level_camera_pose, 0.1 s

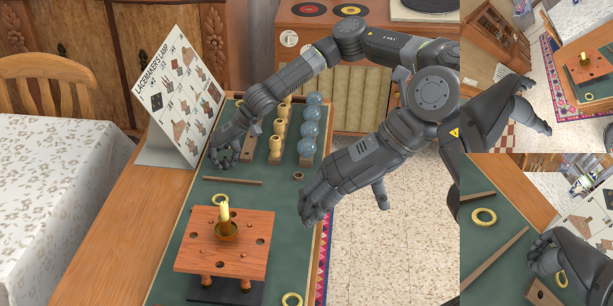R -69 965 1196, 0 100 0, -100 0 -4, 19, tips 15 29 124, 24 62 126, 6 62 125, -10 40 59, -21 39 54. L 140 562 580, 0 100 0, 100 0 4, 96, tips 15 12 123, 21 -106 124, 4 -106 125, -13 -107 122, -28 -104 102. Base. Camera 994, -4 61 79, 100 6 0
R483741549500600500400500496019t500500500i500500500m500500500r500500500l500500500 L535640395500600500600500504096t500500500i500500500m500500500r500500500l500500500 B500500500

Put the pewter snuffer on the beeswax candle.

R483738547500600500400500496004t501510497i499494498m500497498r500501498l500500499
